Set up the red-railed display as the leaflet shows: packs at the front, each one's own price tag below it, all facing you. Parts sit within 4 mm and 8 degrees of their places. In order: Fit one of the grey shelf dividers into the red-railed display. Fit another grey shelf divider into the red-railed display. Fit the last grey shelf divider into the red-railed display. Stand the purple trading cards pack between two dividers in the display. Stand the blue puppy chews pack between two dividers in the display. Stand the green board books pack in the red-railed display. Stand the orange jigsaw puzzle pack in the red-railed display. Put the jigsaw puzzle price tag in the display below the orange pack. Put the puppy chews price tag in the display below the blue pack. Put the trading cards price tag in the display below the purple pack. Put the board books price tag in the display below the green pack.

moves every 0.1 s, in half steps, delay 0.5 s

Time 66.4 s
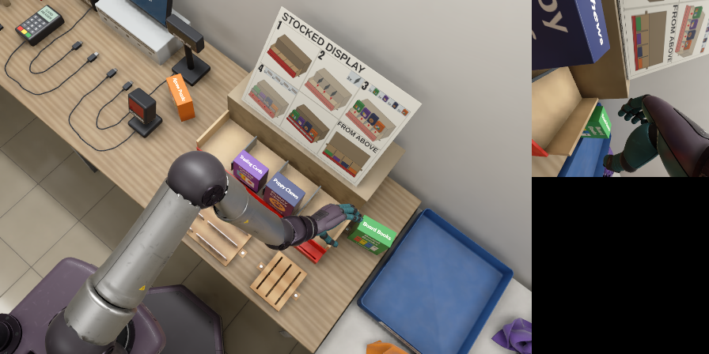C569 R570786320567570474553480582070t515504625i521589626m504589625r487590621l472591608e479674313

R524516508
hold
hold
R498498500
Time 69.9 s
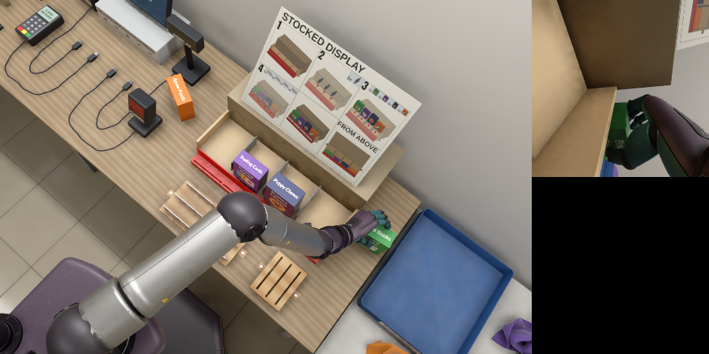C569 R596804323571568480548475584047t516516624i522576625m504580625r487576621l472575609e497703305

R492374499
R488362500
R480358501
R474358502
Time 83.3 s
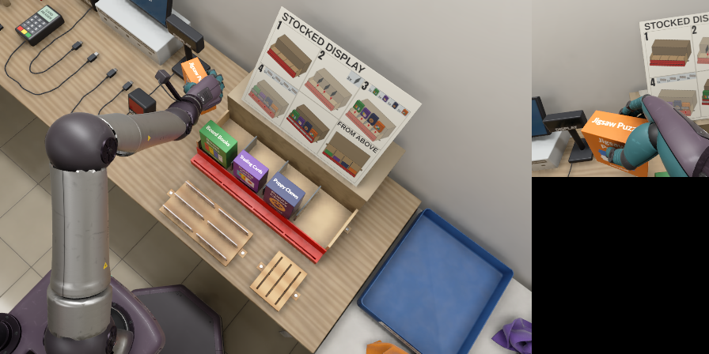C569 R469757415472570565587489549045t515515624i521575626m504574625r488574622l472573609e439655318

R599496397500486500500
R599498397500488500500e573504434
R599498397500488500500e562508442
R597500398500486500500e557512449
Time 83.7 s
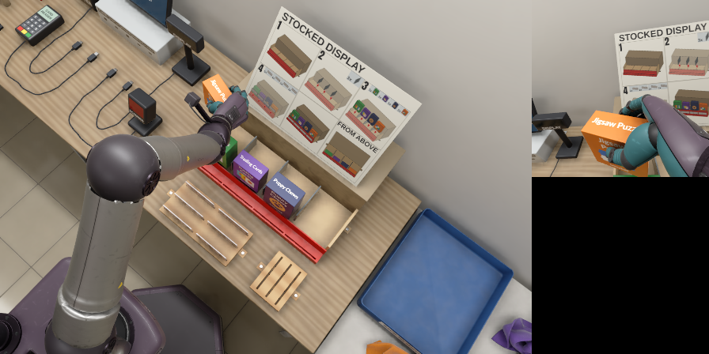C569 R486753398467570563583490555045t515515624i521575626m504574625r488574622l472573609e457648306

R599500397500486500500
R599500397500486500500
R599498397500486500500
R597498398500486500500t500518497m501494498r499498500l501499500
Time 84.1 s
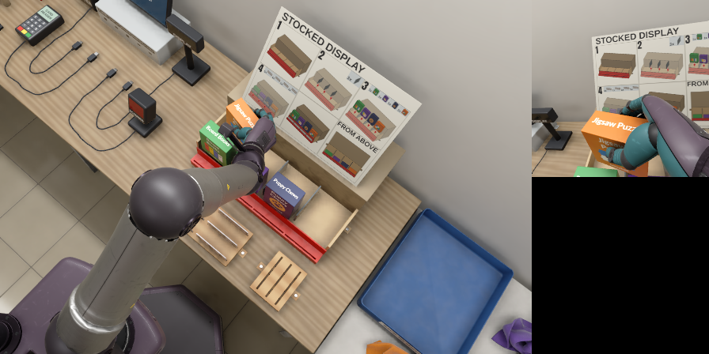C569 R503753381462570560578489561045t515515624i521575626m504574625r488574622l472573609e473648293

R597498398500488500500
R597500398500488500500
R596502400500488500500
R594504402500488500500
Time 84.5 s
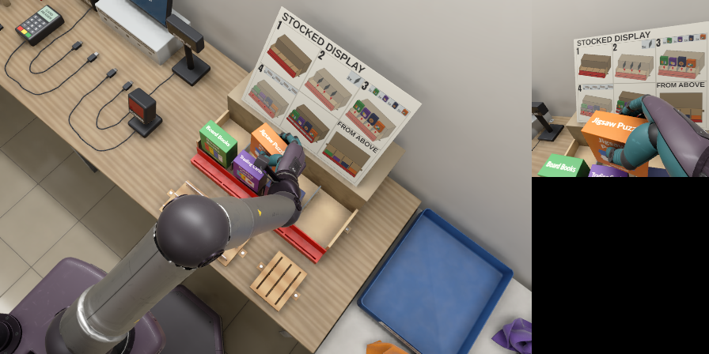C569 R522753362457570557572489568045t515515624i521575626m504574625r488574622l472573609e484651283

R584506414500488500500
R568508429500490500500
R543506453
R522504474
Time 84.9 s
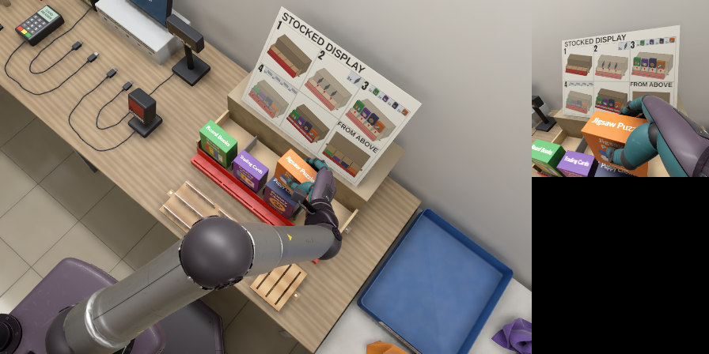C569 R536753346453570554568489573044t515515624i521575626m504574625r487573622l473573609e490654278

hold
hold
hold
Rt500519497i499491498r501497499
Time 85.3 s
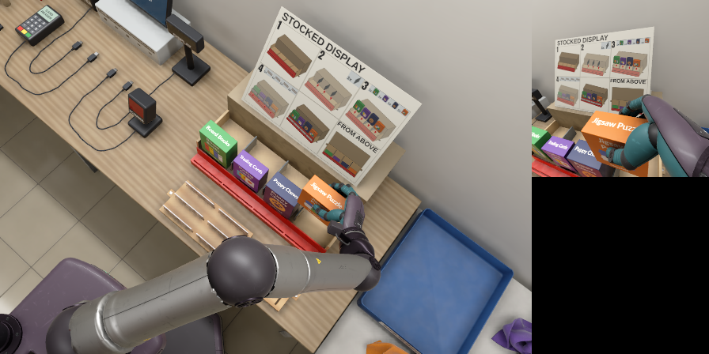C569 R551754331449570550562489577044t515515624i521575626m504574625r487573622l473573609e498663274

hold
R496496501
R494496503
hold
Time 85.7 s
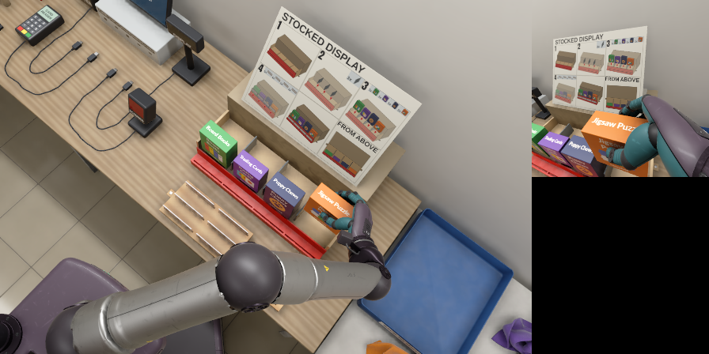C569 R554755328449570550562489578044t515515624i521575626m504574625r487573622l473573609e500665272

hold
hold
R498498498
hold
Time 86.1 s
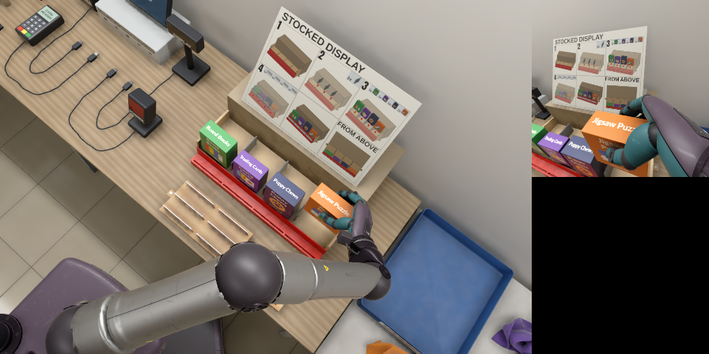C569 R554755328449570550562489578044t515515624i521575625m504574625r487573622l473573609e500665272

R498500498
R497514496498500500500
R495532495498498502500
R495554497t501519497i500492499r500498500l499500500
R497570496
R498578498
R498582498e528558498
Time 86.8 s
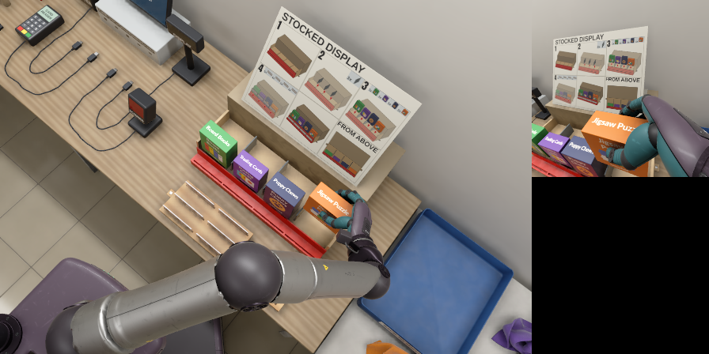C569 R554755328449570550562489578044t515515624i521575625m504574625r487573622l473573609e500665273

R496582499e526558496
R496582499e526562496
R498584498l500498500
R498582498
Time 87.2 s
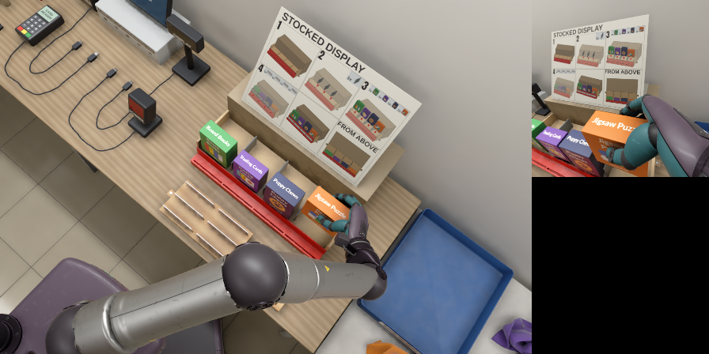C569 R554763328448570549561491579044t515515624i521575626m504574625r487573622l472573609e503670273

R498572498
R498558498
R498542498
R496530499
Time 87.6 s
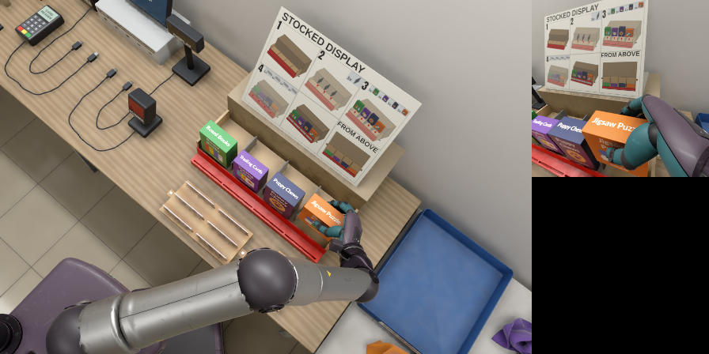C569 R554777328448570549561491579044t515515624i521575626m504574625r487573622l472573609e508680273

hold
hold
hold
R498500498t500515498i500493499m500495499l501499500
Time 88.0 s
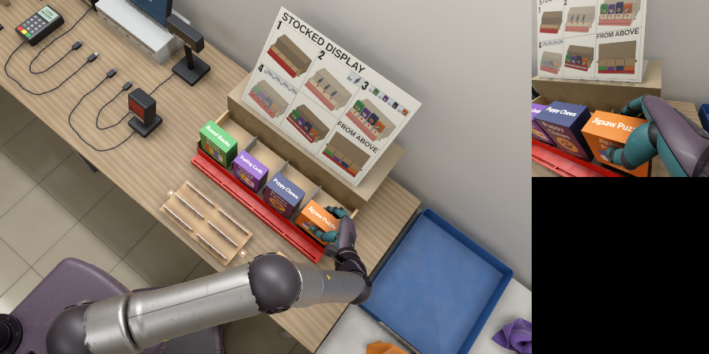C569 R554790328448570549561491579044t515515624i521575626m504574625r487573622l472572609e511691273

Rt500506500i500497500m500498500r500499500
Rt500499500i500501500m500501500r500501500l500501500
Rt500497500i500503500m500503500r500503500l499504500
Rt500496500i500505500m500505500r500506500l499506500
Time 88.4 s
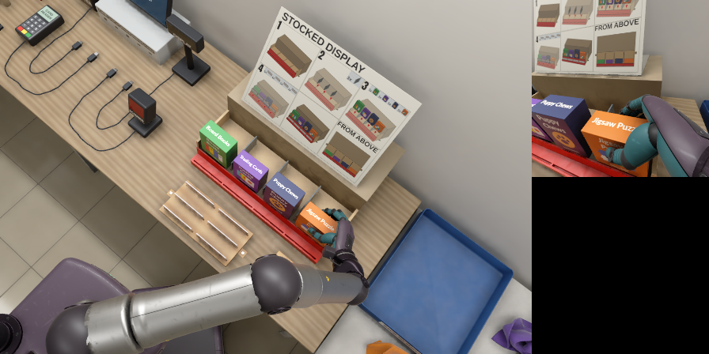C569 R553794328448570549561491579045t515515624i521575626m504574625r487573622l472572609e512694273

Rt499497500i500505500m500506500r500508500l500511500
Rt499500500
hold
R498496500t500497500i500505500m500505500r500505500l500505500
R498482500t500495500i500506500m500506500r500506500l500506499
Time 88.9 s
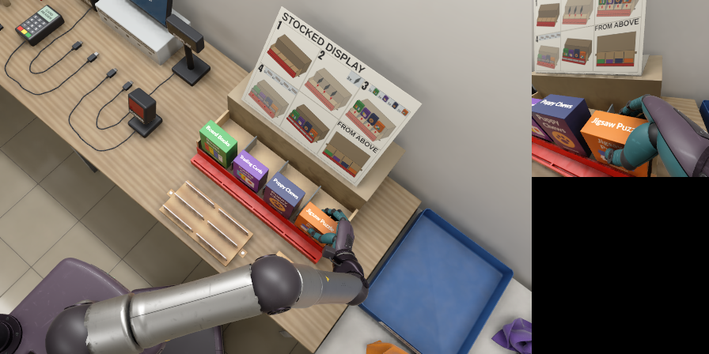C569 R553795328448570549561491579050t516512625i521578626m504576625r487575622l472574610e512694273

R498464500
R498446498
R498436498
R498436498l500499501
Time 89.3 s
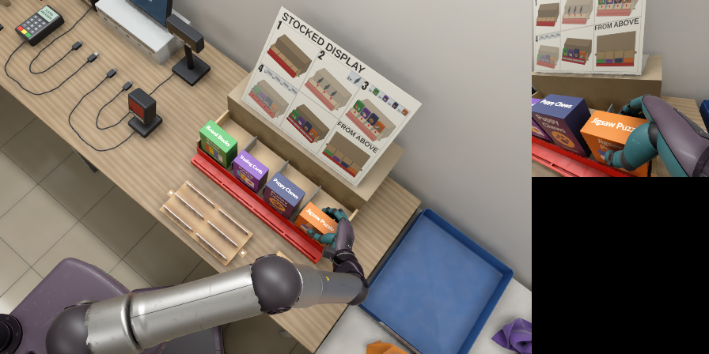C569 R554795328448570549561491579056t515511625i521582626m504581625r487582622l472584610e512694273

R496442501
R496460501l500500501
hold
hold
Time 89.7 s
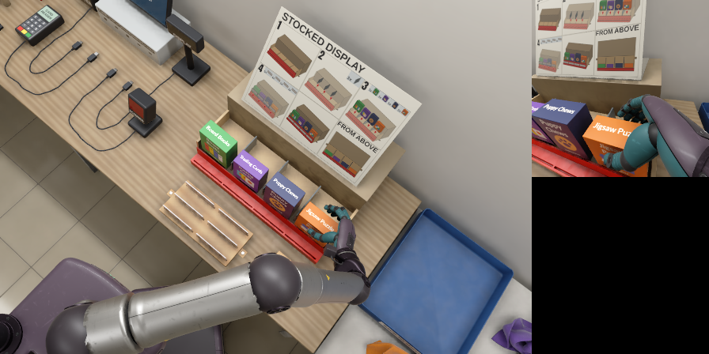C569 R554790328448570549561491579066t515506625i521587626m504587625r487587622l472590609e511691273

hold
hold
Rt500499500i500502500m500501500
Rt500494500i501508500m500506500r500488498l501496501
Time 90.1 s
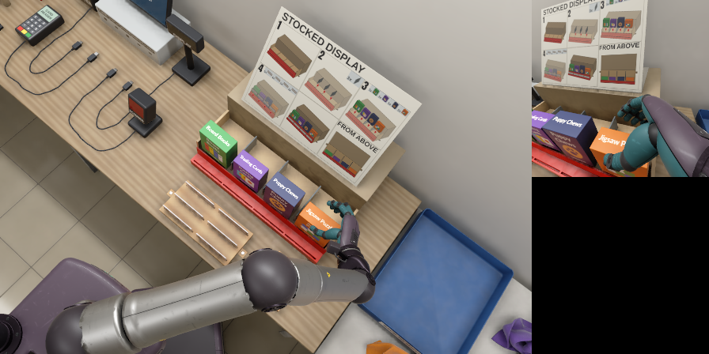C569 R554780328448570549561491579066t515506625i521587626m504587625r487588622l472589609e508683274

Rt500487500i502513500m501512501r501464482l504471498
Rt500484498i502512499m502516500r503455457l507452478
Ri501508499m502513500r503469451l504459456
Ri501506498r502490465l502483458
Ri501504499l500498475
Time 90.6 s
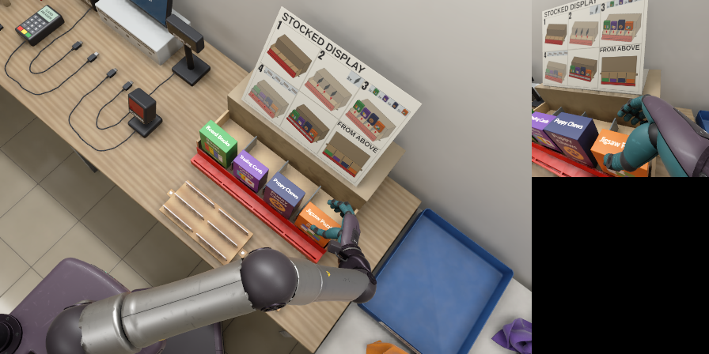C569 R554780328448570549561491579068t515505625i521589626m504588625r487587622l473588610e508682274

Rt500499500r500500495l500501491
Rl501500497
Rl501500498
R496498499500500498500t500509502i500495502m500496500l500501497
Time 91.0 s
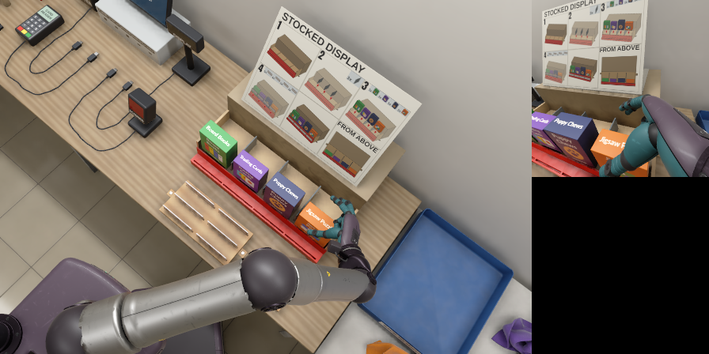C569 R554780328448570549561491579096t515489623i523603625m506605626r490540575l479537577e508682274

R483494495495502493500t500512501i500488501m500488499
R464490491492504485500t500512501m500489500e480448499
R441488487486504478500t500511500i500489500m500488500e465422499
R420488482481506471500t500511500i500489500m500488500
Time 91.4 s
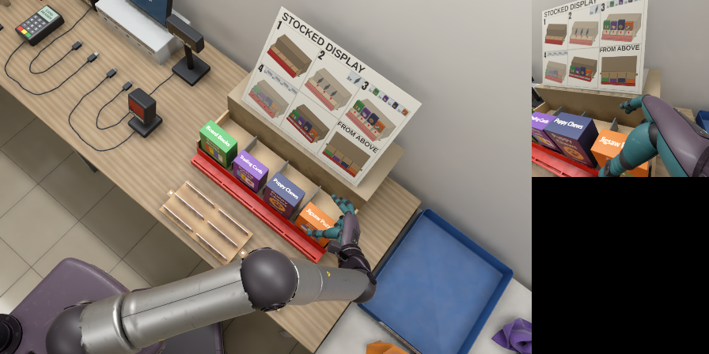C569 R554780328448570549561491579096t515488623i524606624m506606626r490540566l479538562e508682274

R408490480478506465500t500512500i500488500m500488500
R402492479476508463500t500511500i500489500m500488500
R399500477474508462500t500510500i500489500m500489500
R399508477474506464500t500503500i500498500m500498500
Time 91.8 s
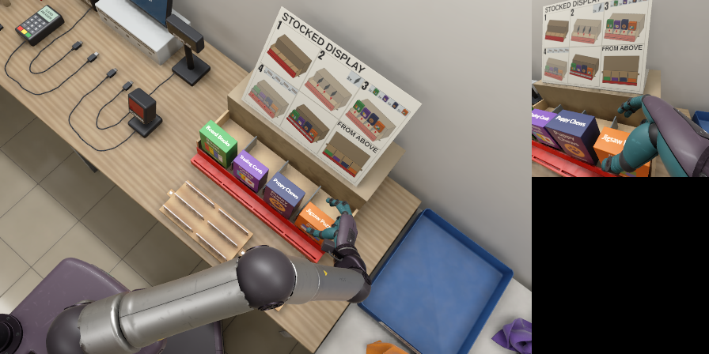C569 R551779327452574547562490578079t515501625i524594625m506595625r490540566l478539559e507679274

R399520475474506464500i500497500m500497500
R399528477474506464500t500501500i500497500
R399536477474506462500t501508499i499493499m500494499r500500498l501500499
R399542477474508462500t500503500i500498500m500498500r499500500l501500500
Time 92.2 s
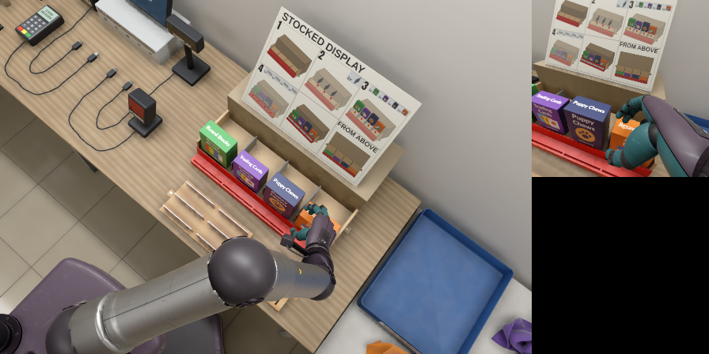C569 R537778324471587539563487576051t515514625i524580626m506580625r490540566l478539559e498662274

R401544475476508461500i500501500r500500501
R403546475476508461500l500500501
R405548472473508460500m500501500e435568640
R405550474473508460500e425586643
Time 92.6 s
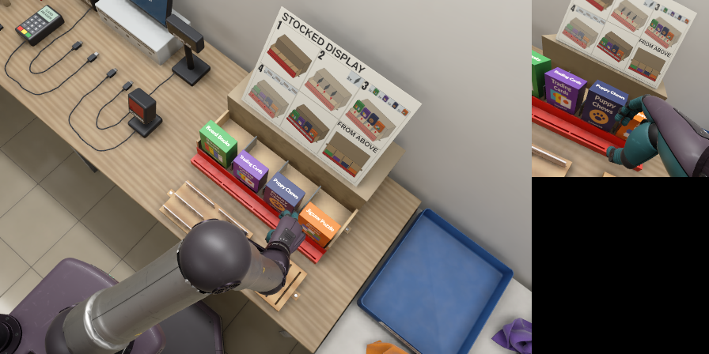C569 R520782320492596526563485576043t515517625i524575626m506575625r490540566l478539559e489653278

R407554474474508462500e418604638
R413560475476508463500
R432560478481508471500
R455556483487506480500
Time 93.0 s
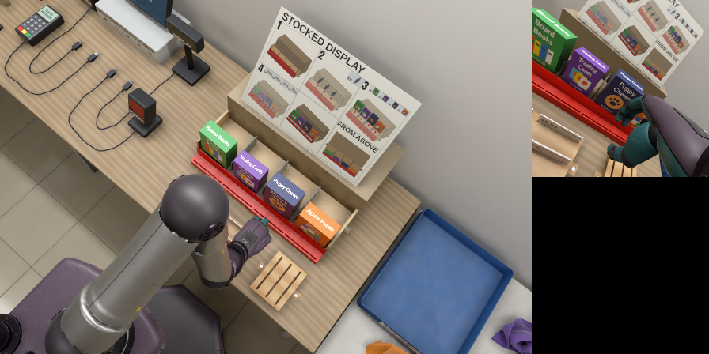C569 R504790316514598512563481576039t515520625i524574625m506574625r490540566l479539560e481656296

R478540489
hold
R497506496
hold
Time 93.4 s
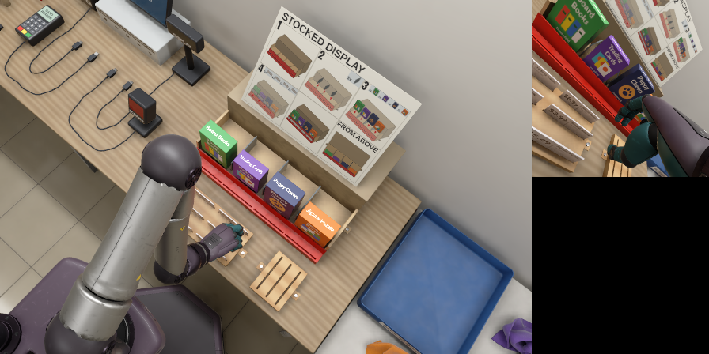C569 R489799312536593497562479576040t515520625i524574625m506574625r490540566l479539560e468673320

hold
hold
hold
hold
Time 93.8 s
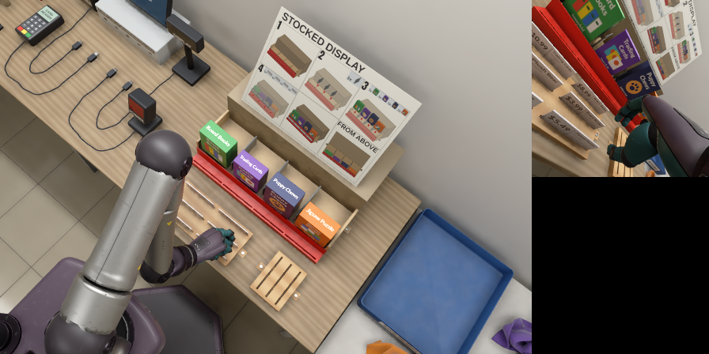C569 R485806310542591492562478576040t515520625i524574625m506574625r490540566l479539560e462686328

R503500495
R505500495
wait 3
R492508503497500494500t500504500i500496500m500496500
R485516508495502491500t500506500i500493500m500493500
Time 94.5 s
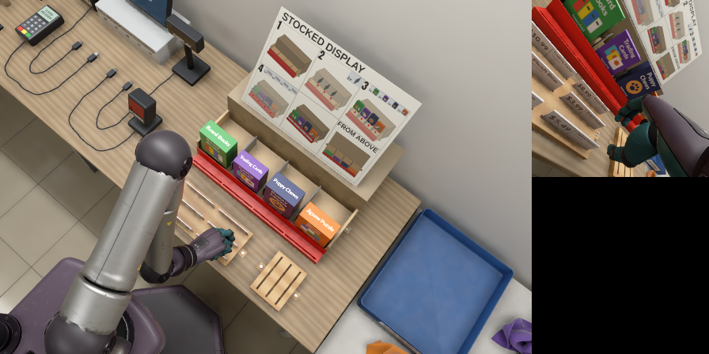C569 R485806310541591492562478576040t515520625i524574625m506574625r490540566l479539560e462686328

R476520514490504485500t501507499i500497500m500497500r500500499l500500499
R472520515487504484500t500504500i500496500m500496500r499500500l501500500
R470518515487504482500t500504500i500495500m500495500r499500500l501500500
R470518515487504484500r500500501l500500501
R472520513489506483500t500504500i500495500m500495500
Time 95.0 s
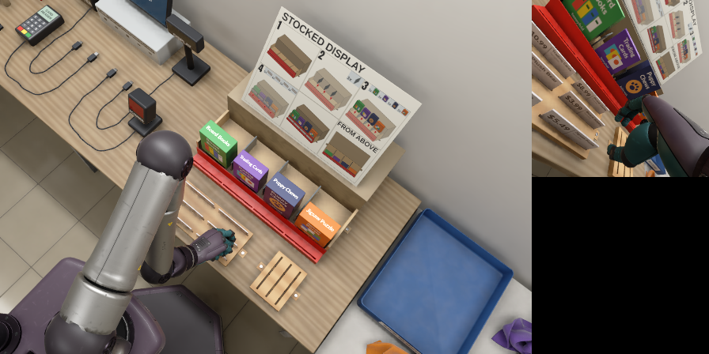C569 R485806310542590492562478576038t515520625i524574625m506574625r490540566l479539560e462686328

R473524510490504487500t500506498i499497499m500497499r500500499l500500499
R481528507492504489500t500502500i500498500m500498500r500500499l500500499
R488532504t500505499i500497499m500497499
R494534501t500497500i500501500m500501500
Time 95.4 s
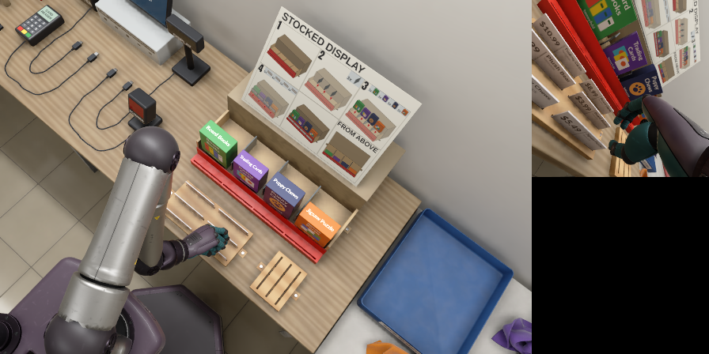C569 R481809313550585485561478576025t515527624i524567626m506567625r490540566l479539560e454691333

R498534498t500499500i500501500m500501500
R500532498500500500500
R502532498t500500501
R502522498
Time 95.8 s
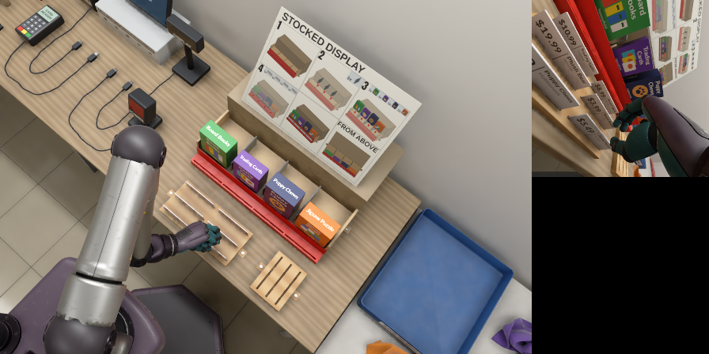C569 R477813315556580478561477576015t515532624i523562625m506562625r490540566l478539559e448697336

hold
hold
hold
Rt500505500i500496500m500496500
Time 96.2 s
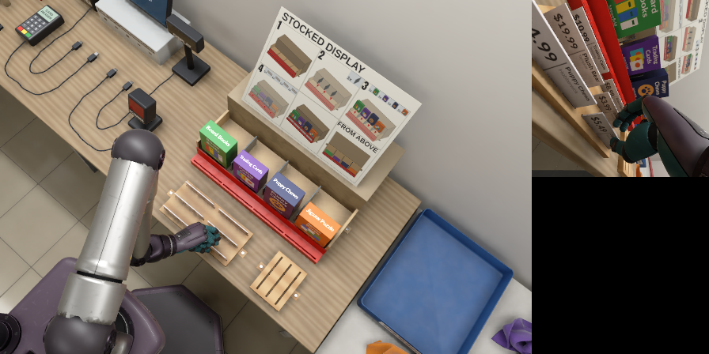C569 R476819315557579477562477575016t515531624i524563625m506562625r490540566l478539559e447703337

hold
Rt500505500i500496500m500496500
Rt500505500i500496500m500496500
Rt500505500i500496500m500496500
Rt500505500i500495500m500496500
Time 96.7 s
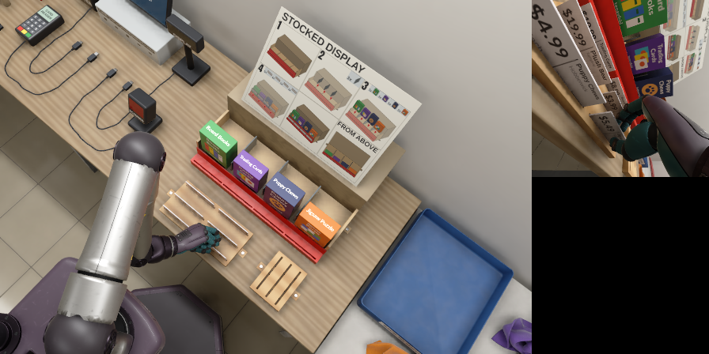C569 R476822315557579477561477576016t515531625i524563625m506563625r490540566l478539559e446706337

Rt500500499i500495500m501500500
Rt500500499i500495500
Rt500507498i499499499m500497499
Rt501513496i499499498m499495498r500500497l501501498
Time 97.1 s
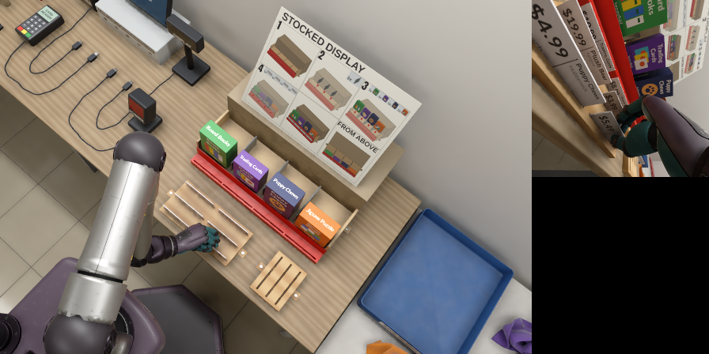C569 R476822315557579477561477576004t515538625i524557625m506557625r490540566l478539559e446706337

R500496498
R500478498t501510497i499497499r500500497l501501497
R506456497r500500497
R524438498500500498500i499496499l500500498
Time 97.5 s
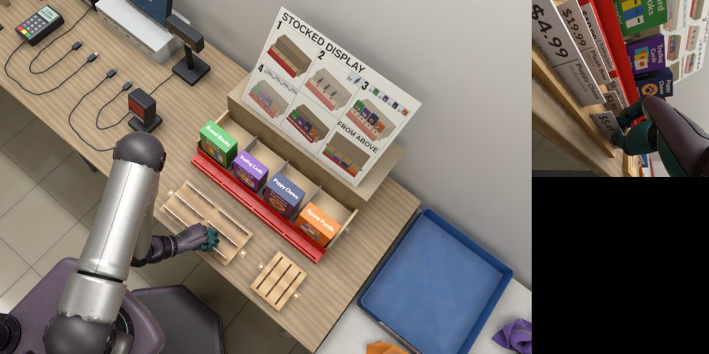C569 R476822315557579477561477576002t515538625i524553626m507556625r490540566l478539559e446706337

R548430497r500500497l500500498
R579432498499500496500
R603442496499500494500t501508497r500501497l500501498
R621460495499500492500
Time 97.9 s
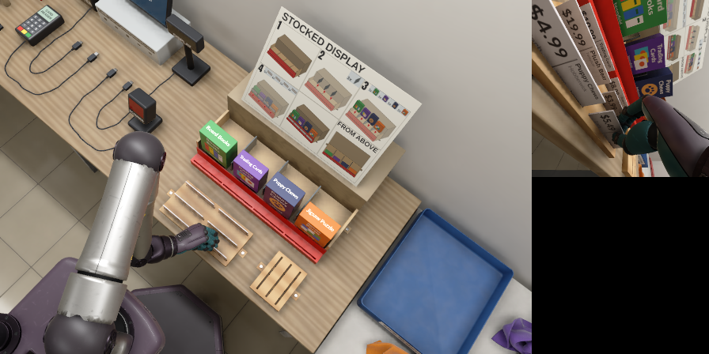C569 R476821315557579477561477576000t515541624i523554625m506556626r490540563l479540557e446705337

R627476496501500492500r500501498l500501498
R631490498501500492500
R631500498501500492500
R631508496499498492500r500501499l500501499
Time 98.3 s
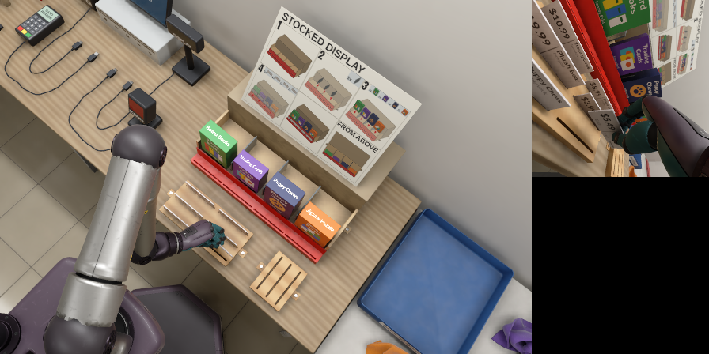C569 R483810315558578477561477576000t515541624i523555626m506556625r490540560l479540554e450693334

R631514496499498492500e565522476
R627518496
R619522496499500494500i499495498r499501499
R597524497501500494500
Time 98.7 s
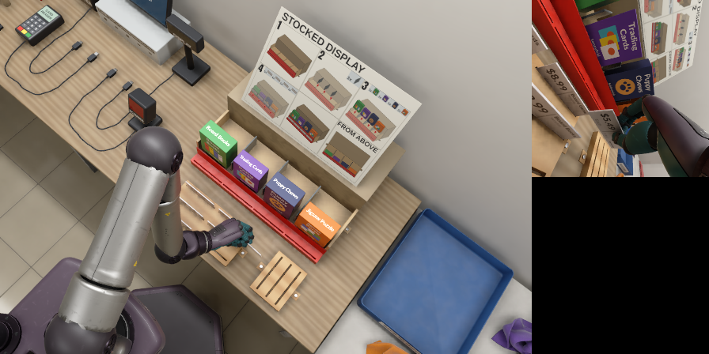C569 R504805315561575477560474576000t515541624i523555625m506556625r490541557l478541552e459688330

R570524497
R538516498
hold
hold
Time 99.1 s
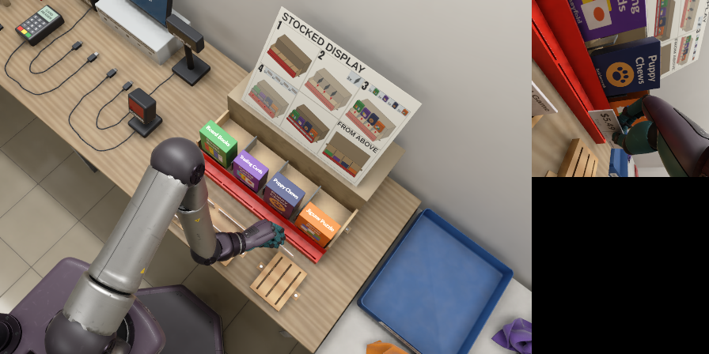C569 R530808315565572476559473576000t515541624i523555625m506556625r490542556l478542551e472692325

R500500498
hold
hold
R500508500499500496500
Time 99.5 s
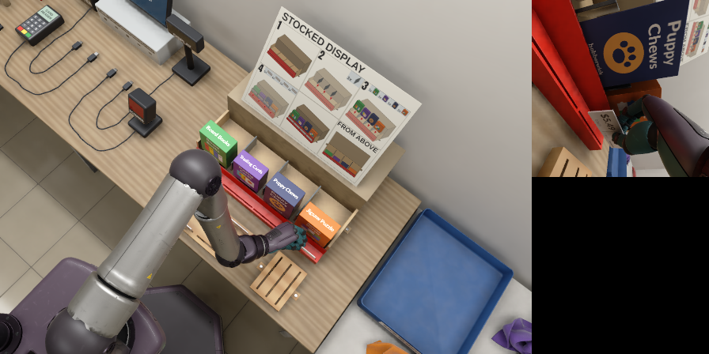C569 R541811315566571476558471576000t515541624i523554625m506555625r490542556l478542551e476697324

R500514502499498492500
R500518502
R500514500
R502510498
R500508498502500500500
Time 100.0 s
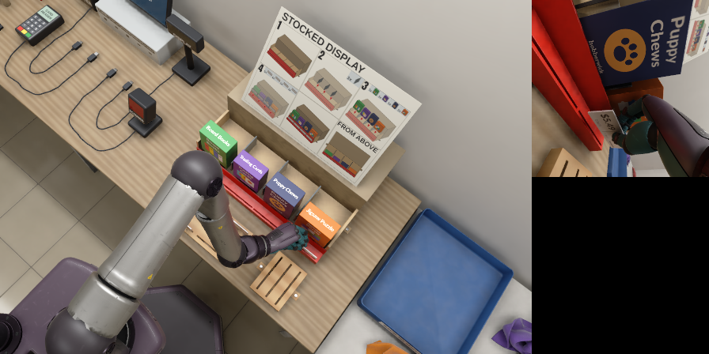C569 R542811315567571477558471576000t515541624i523554625m506555625r490542556l478542551e476697323

R502506498
R502504498
R503502495t500508498m500495498r500501500
R501502494
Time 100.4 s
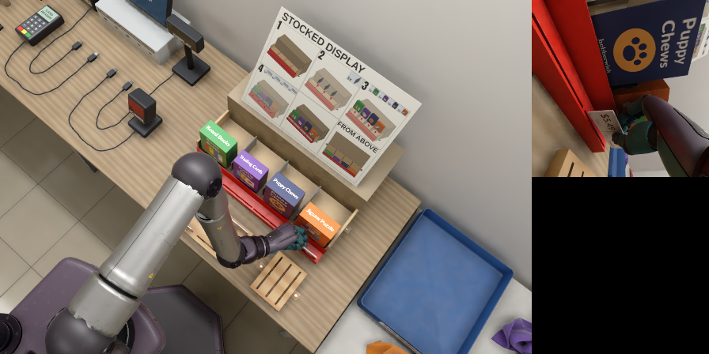C569 R542814315569568477556470577000t515541624i523554625m506555625r490542556l478542551e476701324

R499502496
R498504500502500502500
R497506505506500501500
R499510504510498500500
